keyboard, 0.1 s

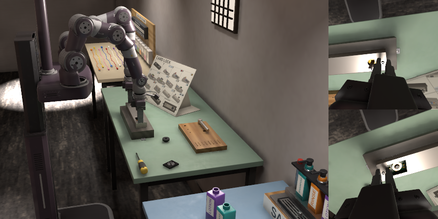R -128 847 1955, 0 100 4, -14 -4 99, 15. L -199 846 2232, -1 100 0, 4 0 100, 15. Base. Camera 938, 0 38 93, 100 0 0

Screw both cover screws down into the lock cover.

R> e6 L> e6
